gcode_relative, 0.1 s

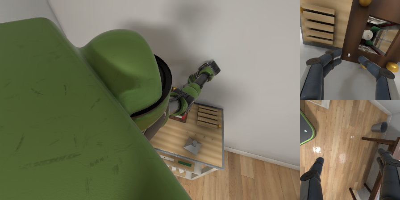R 340 -316 111, 40 -15 -90, 85 -31 43, 126, tips 0 -75 146, 12 74 147, -12 74 147. L 574 537 217, 3 -2 -100, -84 55 -3, 40, tips 0 29 145, 12 -28 147, -12 -28 146. Base. Head 68 55. Camera 61 69 998, 22 54 -82, 93 -38 0

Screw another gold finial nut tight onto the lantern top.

T2 G91 G1 X0.0 Y0.1 Z6.0 A0.0 B0.0 C0.0 S40.3
